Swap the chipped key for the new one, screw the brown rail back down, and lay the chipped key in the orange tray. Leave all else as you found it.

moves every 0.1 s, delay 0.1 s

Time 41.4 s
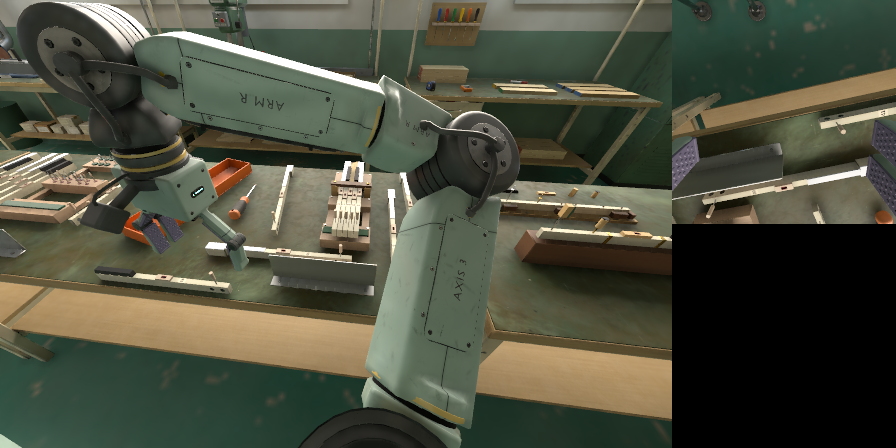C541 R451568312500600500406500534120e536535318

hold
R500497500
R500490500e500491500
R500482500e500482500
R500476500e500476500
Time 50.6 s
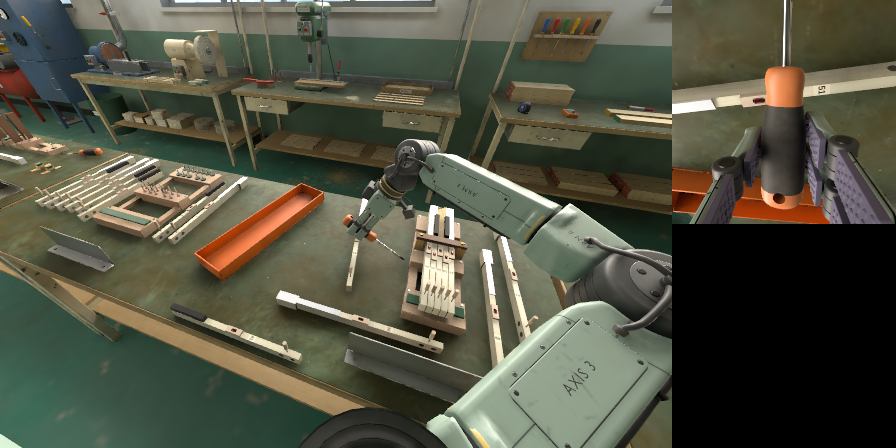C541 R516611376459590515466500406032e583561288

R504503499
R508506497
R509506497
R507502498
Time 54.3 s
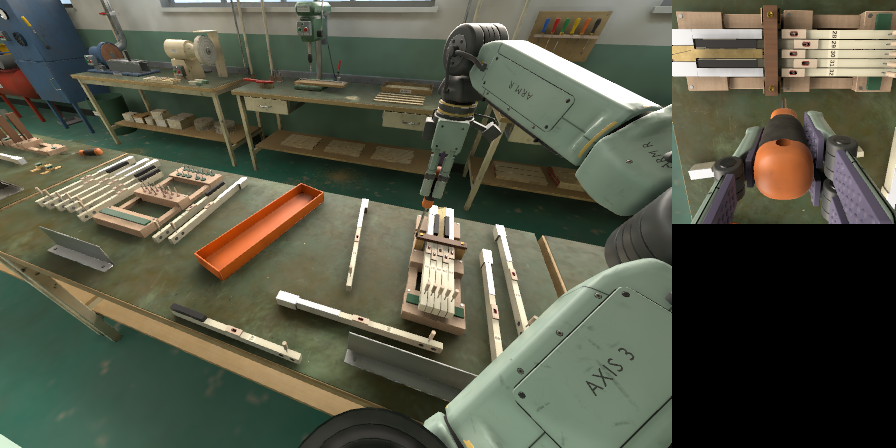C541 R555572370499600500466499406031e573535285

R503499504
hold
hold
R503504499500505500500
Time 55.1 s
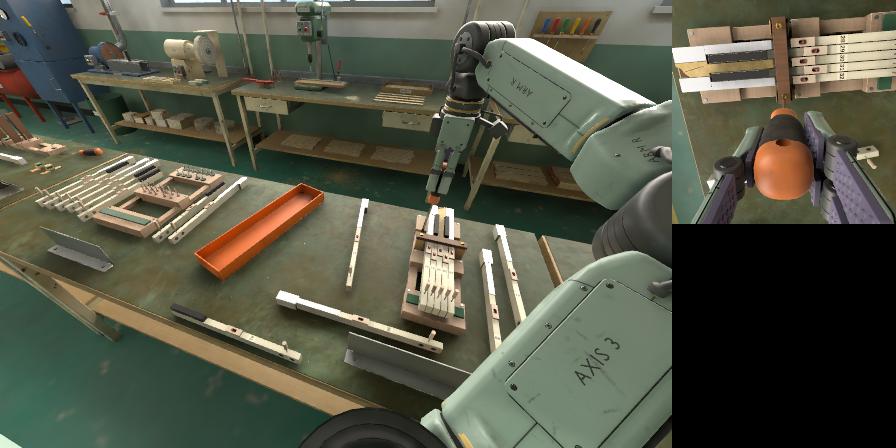C541 R559572372500600500459500409031e573535286

R500505500
hold
hold
hold
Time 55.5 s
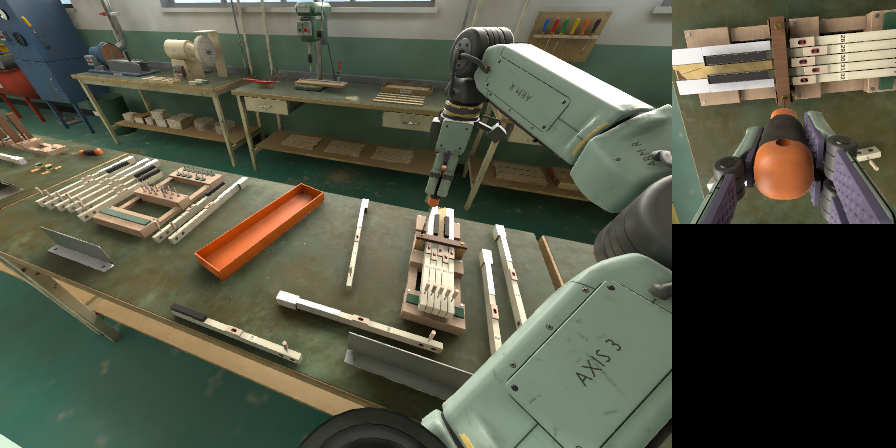C541 R559574372500600500458500409031e573536286

R500502501500475500500
R500502502500450500500
R499502502500439500500
R499502500501438500500
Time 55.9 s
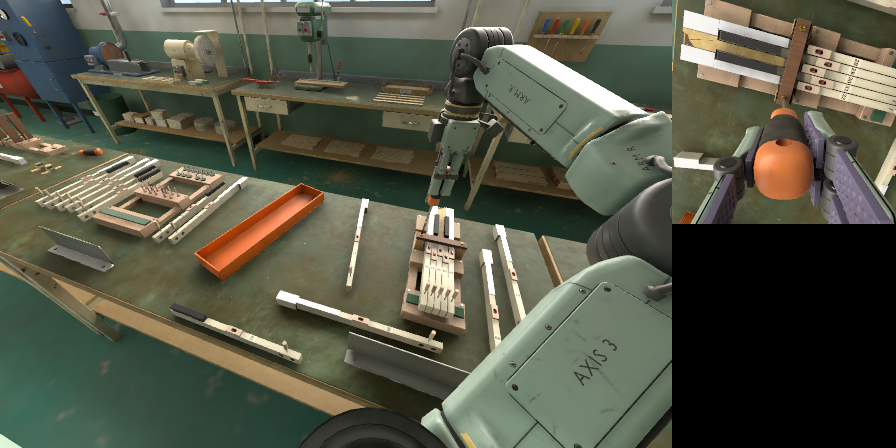C541 R559574373500600499501499400031e574538287

R500502500501437501500
R500502501500438501500
R499502501500438500500
R499502501500438500500e503514506
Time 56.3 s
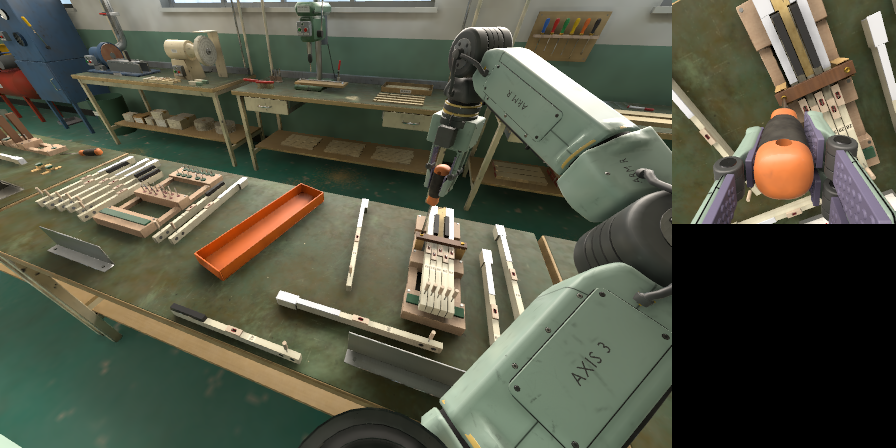C541 R558574373500600500579500438031e575542289

R498502500500437500500
R500502500500437501500e501502500
R500502500500438501500
R500502500500437501500
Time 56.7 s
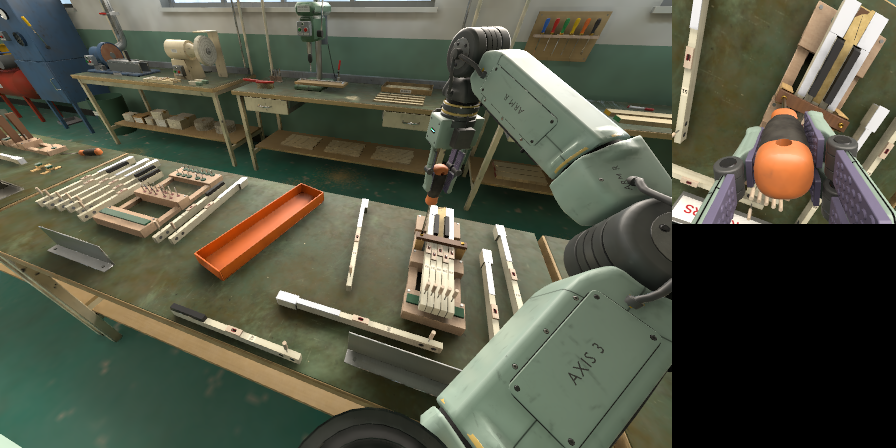C541 R558574373500600500598500522031e576546291

R499502500500436500500e501501499
R499502499500436500500
R500502498501438500500e503503497
R500502499500438500500e501500497
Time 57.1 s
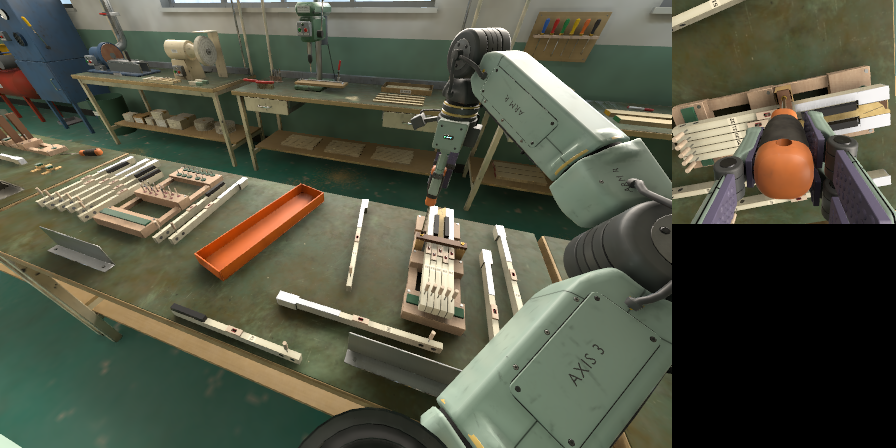C541 R558574372500600500543500590031e577546291

R500502499500438500500e500497498
R501502499500437500500
R501502499500438500500e501502500
R501502500500437500500e500498499
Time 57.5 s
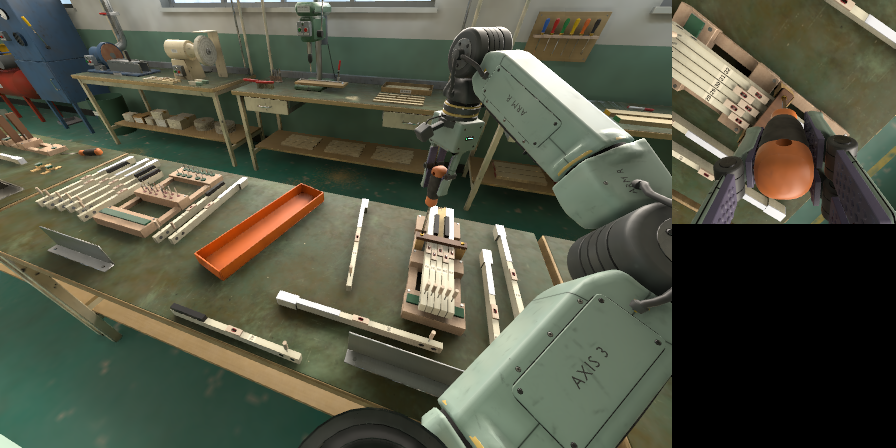C541 R558574372500600501457499590031e577546290

R501502500500438500500
R501502500500443500500
R501499500500462500500
R500496500500489500500
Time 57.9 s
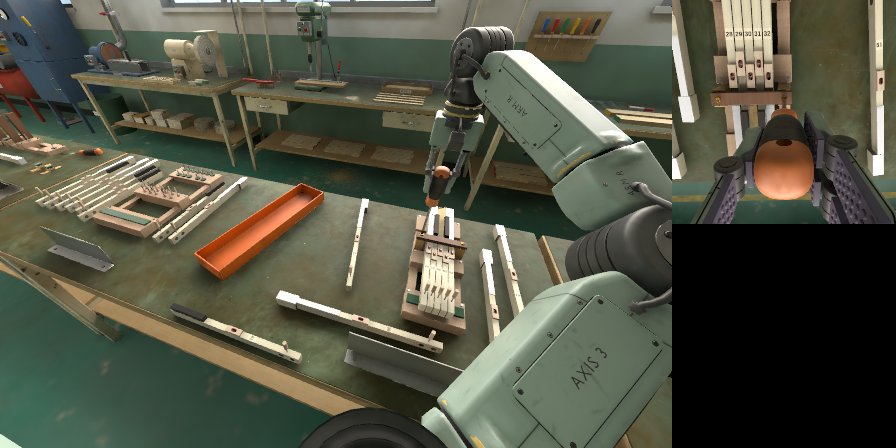C541 R558574372500600500404500529031e577547290

R500495500500521500500
R499497500500546500500
R499499500500558500500
R499500501500560500500
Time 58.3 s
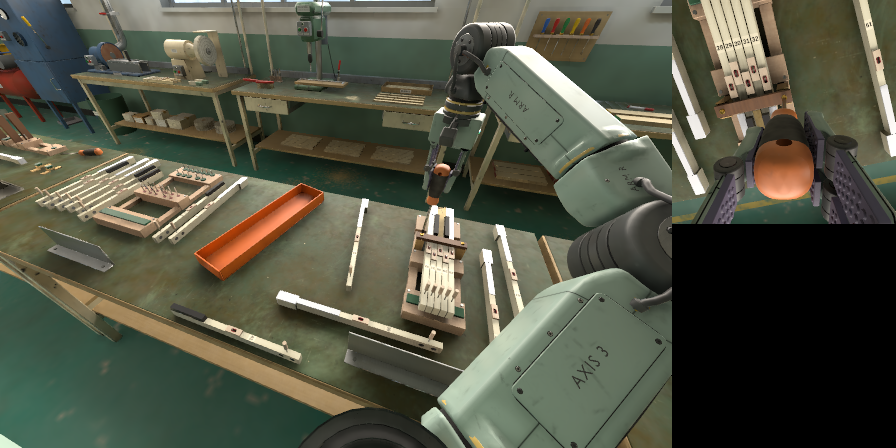C541 R558573372500600500422500562031e577545290

R499499501500562500500
R499500501500562500500
R499500501500560500500
R501500501500561501500
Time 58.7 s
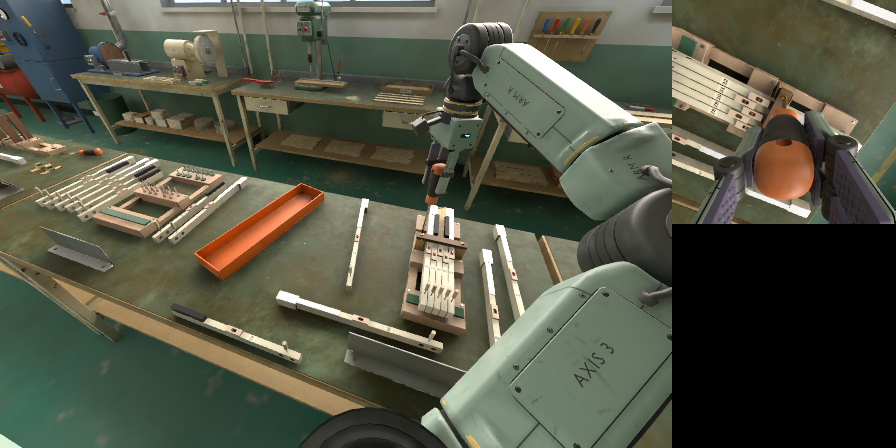C541 R558573372500600500498500600031e575541288

R501499501500561501500
R501499501500562500500
R501499501500560500500
R501500500500562500500e500499500
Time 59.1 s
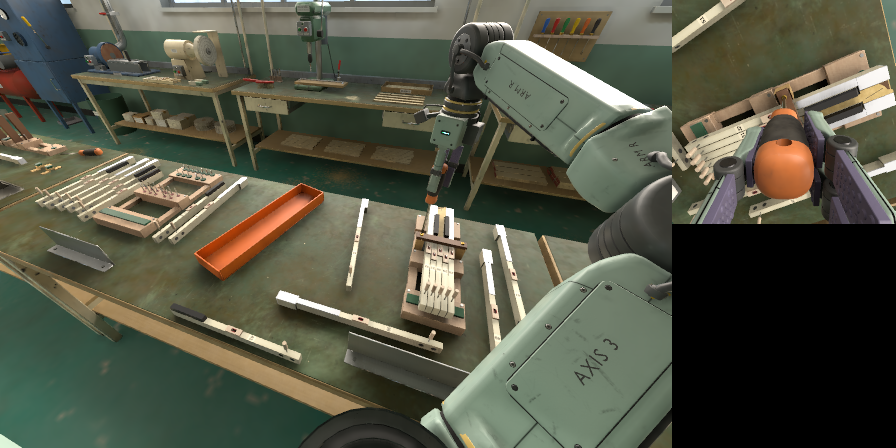C541 R558573372500600500576500565031e573537287

R501500501500561500500
R500501501500560500500e499499501
R500499500500560500500e500500501
R501499499500562500500
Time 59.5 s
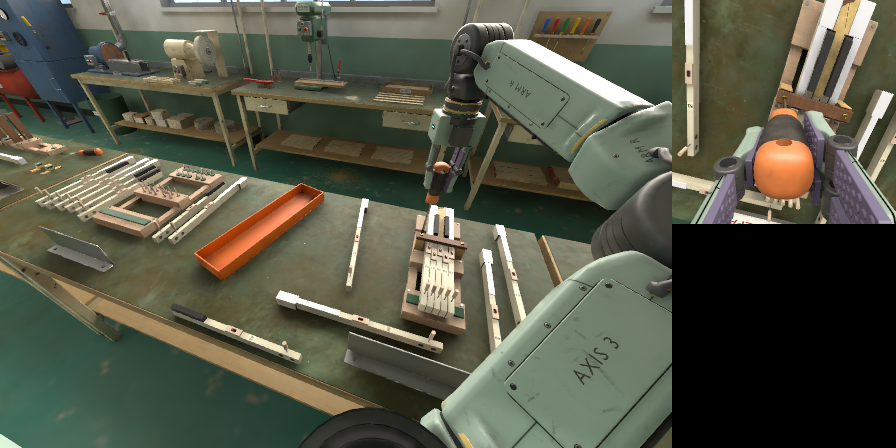C541 R558573373500600500599500485031e573535287

R501500499500562500500e501502501
R501500499500560500500
R500500499500561500500e500499499
R500499499500562500500e500500501
